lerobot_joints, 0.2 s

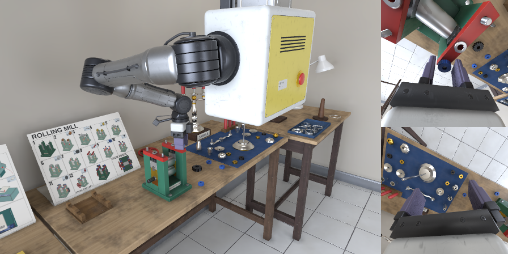R joints -42 121 12 125 96 -71 11, 327 -422 320, -31 -21 -93, -57 82 0, 94. L joints 83 10 -117 113 71 -68 -47, 344 -16 199, 0 0 -100, 42 -91 0, 37. Torso joints 487. Base. Camera -376 710 625, 64 -70 -32, -74 -67 -2
{"right_j1.pos": -42.1, "right_j2.pos": 120.8, "right_j3.pos": 11.7, "right_j4.pos": 125.0, "right_j5.pos": 96.5, "right_j6.pos": -71.0, "right_j7.pos": 11.5, "right_grip.pos": 100, "left_j1.pos": 82.9, "left_j2.pos": 10.5, "left_j3.pos": -116.7, "left_j4.pos": 113.2, "left_j5.pos": 71.4, "left_j6.pos": -67.9, "left_j7.pos": -47.0, "left_grip.pos": 39, "t1.pos": 487.3, "forward.pos": 0.0, "left.pos": 0.0, "turn_left.pos": 0.0}

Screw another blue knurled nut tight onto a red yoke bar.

{"right_j1.pos": -42.1, "right_j2.pos": 120.8, "right_j3.pos": 11.8, "right_j4.pos": 124.9, "right_j5.pos": 96.5, "right_j6.pos": -71.0, "right_j7.pos": 11.5, "right_grip.pos": 100, "left_j1.pos": 83.3, "left_j2.pos": 10.7, "left_j3.pos": -116.2, "left_j4.pos": 113.7, "left_j5.pos": 71.9, "left_j6.pos": -68.3, "left_j7.pos": -46.3, "left_grip.pos": 39, "t1.pos": 487.4, "forward.pos": 0.0, "left.pos": 0.2, "turn_left.pos": 0.0}
